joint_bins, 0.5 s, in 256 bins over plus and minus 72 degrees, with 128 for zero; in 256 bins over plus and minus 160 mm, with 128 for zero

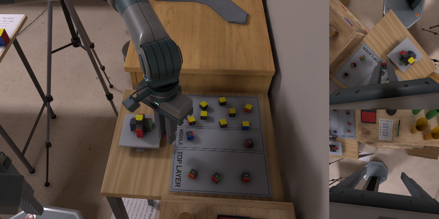R joints 100 36 -78 131 -72 98 -83, 422 -132 1196, 0 0 -100, 0 -100 0, 128. L joints 65 49 -77 112 -108 90 121, 543 258 934, 0 0 -100, -86 51 0, 17. Torso joints 815. Base. Camera 648 -196 1603, -14 62 -77, 98 17 -5

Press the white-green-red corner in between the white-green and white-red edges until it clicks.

128 128 128 128 128 128 128 255 126 132 131 141 129 132 178 19 128 128 128 128
